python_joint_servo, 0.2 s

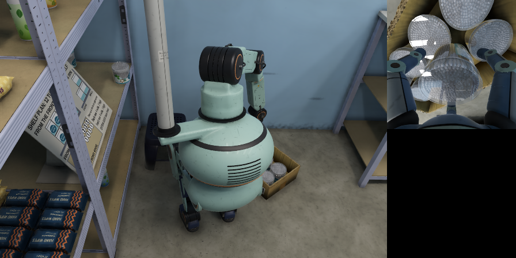R joints 41 98 60 41 14 -28, 272 -349 127, 0 0 -100, 61 -79 0, 108, tips 0 -62 147, 53 32 147, -54 31 147. Torso joints 22. Base. Camera -855 369 1393, 71 -24 -66, -30 -95 2
arm.servo_j([0.723, 1.718, 1.050, 0.718, 0.242, -0.495])
arm.gripper.move(0.108)
arm.move_thumb(0.000, -0.062, 0.147)
arm.move_index(0.053, 0.032, 0.147)
arm.move_middle(-0.054, 0.031, 0.147)
torso.move(0.022)
base.move(0.000, 0.000, 0.000)

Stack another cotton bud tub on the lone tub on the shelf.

arm.servo_j([0.724, 1.716, 1.053, 0.726, 0.240, -0.504])
arm.gripper.move(0.107)
arm.move_thumb(0.000, -0.058, 0.147)
arm.move_index(0.052, 0.030, 0.147)
arm.move_middle(-0.052, 0.030, 0.147)
